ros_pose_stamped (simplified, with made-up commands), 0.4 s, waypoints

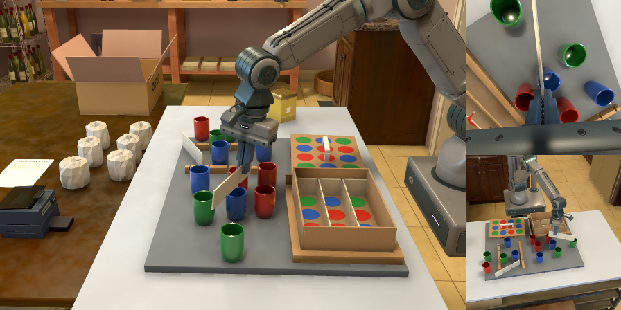R 625 180 155, 12 -6 -99, 90 -42 13, 2. Base. Camera 613 1116 632, 3 -90 -43, -100 -4 0
pose: {position: {x: 0.6251, y: 0.1803, z: 0.1554}, orientation: {x: 0.843, y: 0.535, z: 0.034, w: 0.056}}
gripper: {position: 0.0018}
base: {forward: 0.0000, left: 0.0000, turn_left: 0.000}

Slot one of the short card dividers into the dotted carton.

pose: {position: {x: 0.4807, y: 0.2069, z: 0.1549}, orientation: {x: 0.946, y: 0.324, z: 0.006, w: 0.026}}
gripper: {position: 0.0041}
